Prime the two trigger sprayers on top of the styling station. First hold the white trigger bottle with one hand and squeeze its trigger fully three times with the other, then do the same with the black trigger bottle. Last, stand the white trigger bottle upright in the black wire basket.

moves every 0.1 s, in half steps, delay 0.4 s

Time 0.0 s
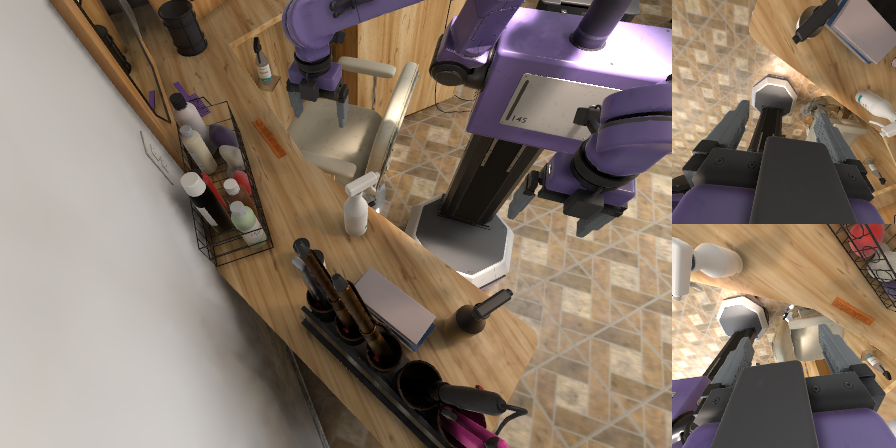C562 R485643390500600500406500534094e567572398 L579628314500600500406500534094e653580354

hold
Le495496509
Le487492525
Le479490538
Le475492543
Re499496512
Re494488527
Re492484537 L500500500
R508498488500506500500 L494510513498504506500
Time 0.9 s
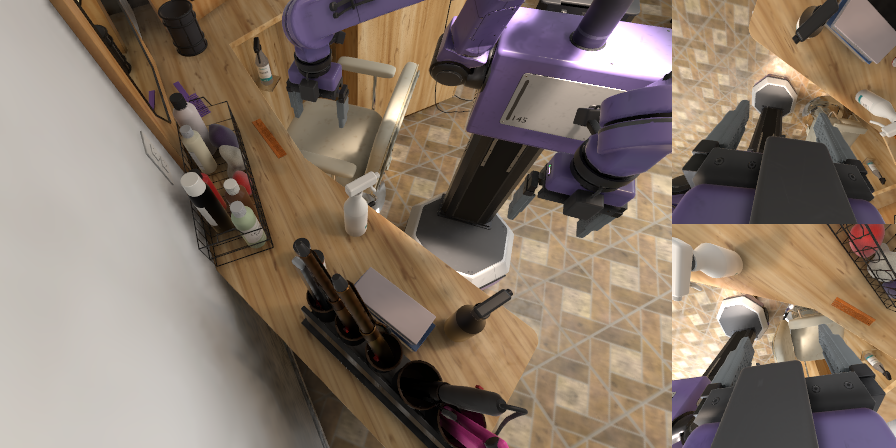C562 R485643390500600500406500534094e567572398 L579628314500600500406500534094e650578359

R516496471500514500500 L484526529499508512500e510486524
R528492446500526500500 L467544551496512522500e519478537
R540490424500534500500 L452562567496518530500
R547490407500542500500e534512476 L440572579493524538500
R551492402500548500500e524504494 L433574581489528545500
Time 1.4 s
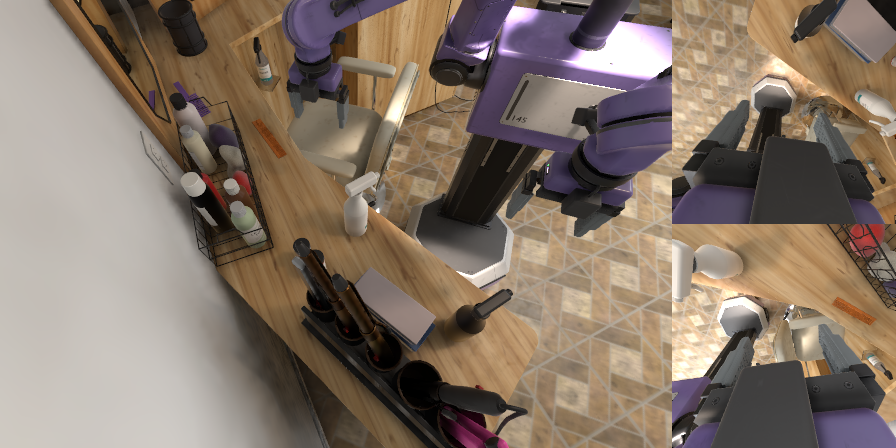C562 R486643388500600500407500537094e567571403 L578630316497600500407497536094e650577362

R552494398498552499500e512496510 L425572583486532550500
R551498400498554499500e506496510 L420570583483536553500
R547510407498548499500e499498504 L417560580480538557500
R542528418498538499500e496504493 L417554574477540558500
R532538438498524499500e496506486 L421542567477540558500
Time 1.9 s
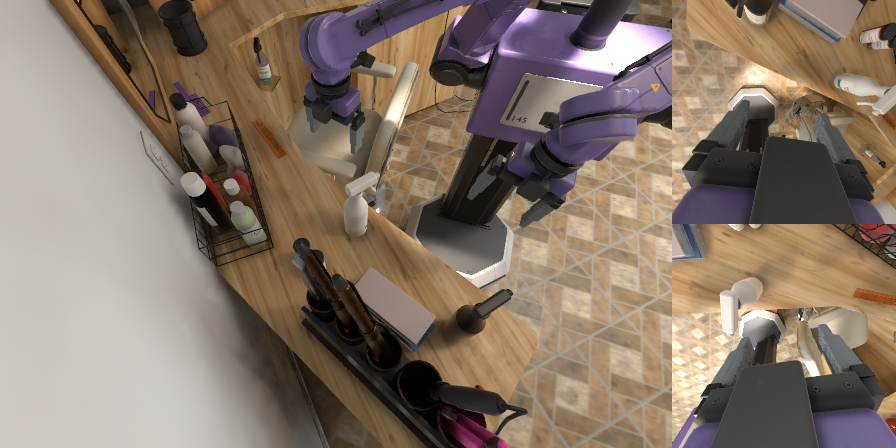C562 R496641369499600501424499565094e573573399 L565645332469595497418475552094e655572369

R520540460e493504490 L424534562475538557500
R510526480e490500497 L430522557473536559500
R504514493 L434516550470534560500
L441506539468530562500
R500500500500500500500 L449498525466524561500
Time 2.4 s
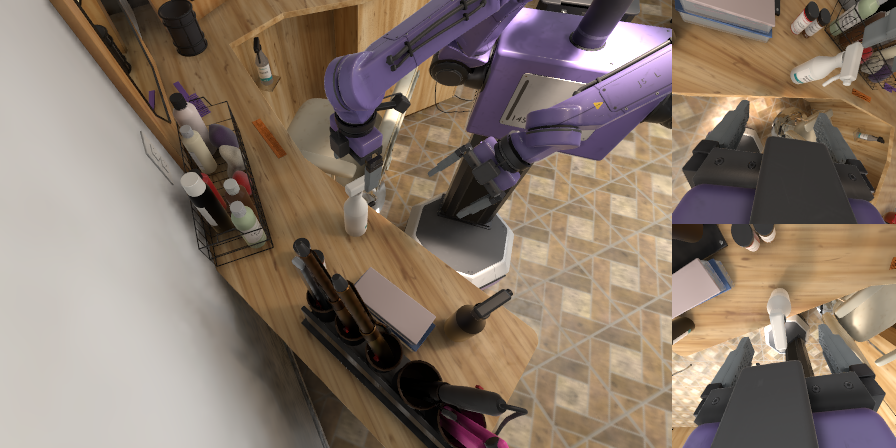C562 R504646353499600500443499582094e573573398 L547657348432573497453459578094e656574362

L460492507462516560500
L469490493457506556500e451536490
L479490478454494551500e442522521
L491492466451484547500e444522522
L500494465459480536500e460528503
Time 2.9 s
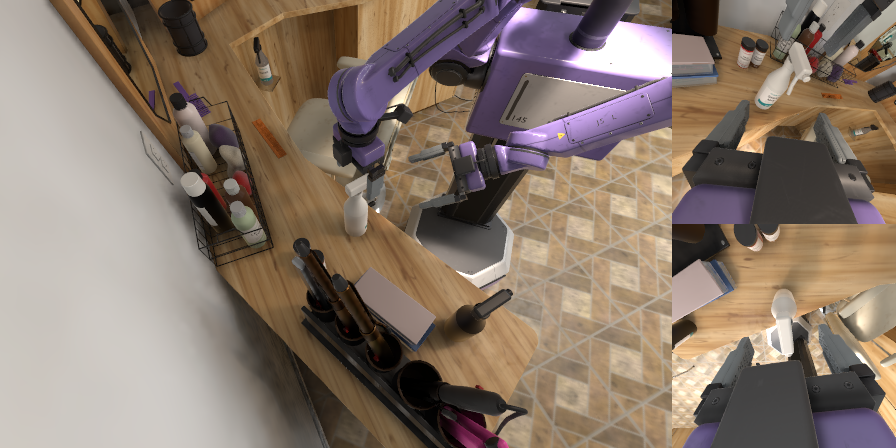C562 R505648352500600500444500583094e572573398 L535658355407536500488468594094e650585347

L505498466468482526500e475530487
L505498476481486515500e487522486
hold
hold
hold
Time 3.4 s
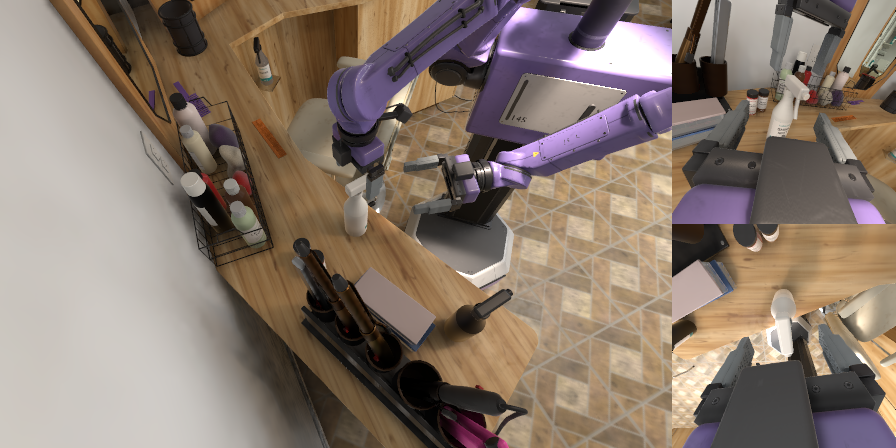C562 R504648352500600500444500583094e572573398 L532657350401504486486497599094e641591348

L500500500
hold
R501504498
R500508500
R499512502500502500500
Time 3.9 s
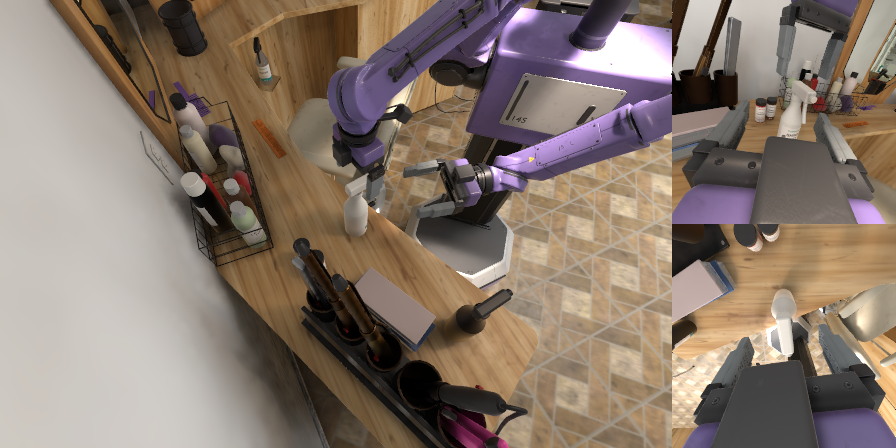C562 R505648352500600500444500583094e572573398 L533657348402500482482500598094e640592348

R499514502
R500514500
R500514500500502500500
R500514500
R500514500
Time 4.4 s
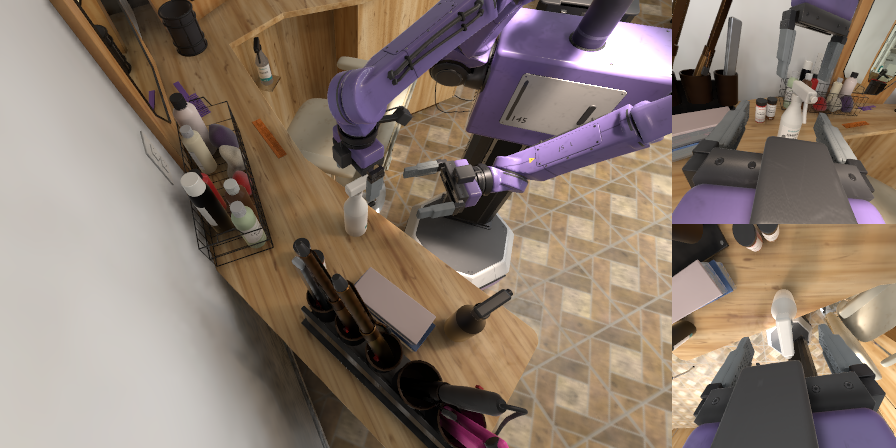C562 R504650352500600500444500583094e572574397 L533657348402500482482500598094e640593347

R500514500
R499514502500502500500e491498502
R499514502e491496504
R500512500e491496504
R500512500e491498502
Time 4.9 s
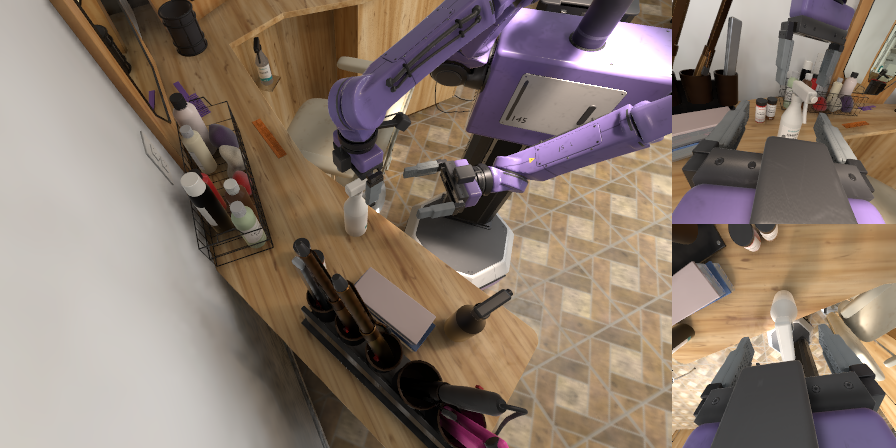C562 R504653352500600500445500583094e572574396 L533657348402500482482500598094e640593347

R500514500500502500500e491498502
R500514500 L500500500
R500514500
R500514500
R499514502500502500500
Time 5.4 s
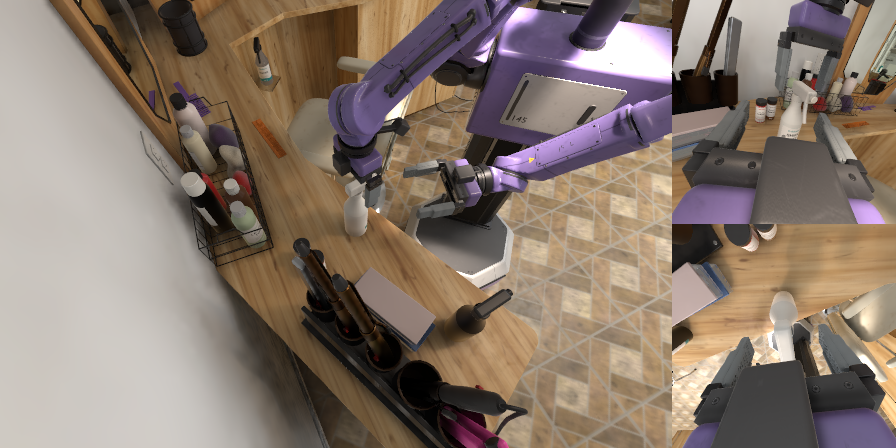C562 R504656352500600500446500584094e570573397 L533657348402500482482500598094e640592347

R500514500
R498512499
R500510500
hold
hold
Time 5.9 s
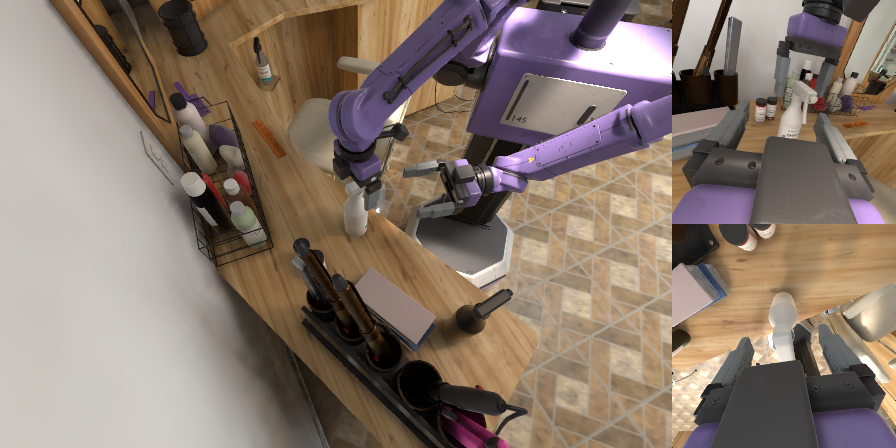C562 R504659352500600500447500585094e569574396 L533657348402500482482500598094e640592347

R500500500
hold
R500500500500500500460
R500500500500500500460
R500500500500500500460
R500500500500500500460
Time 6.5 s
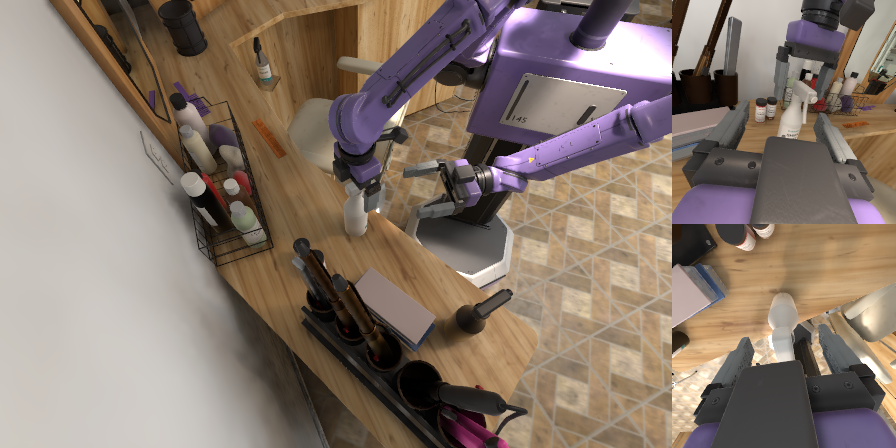C562 R504661352500600500447500585094e569574396 L533657348402500482482500598094e640592347

R500500500500500500460
R500500500500500500471
hold
R500486500
R502466499500496500500
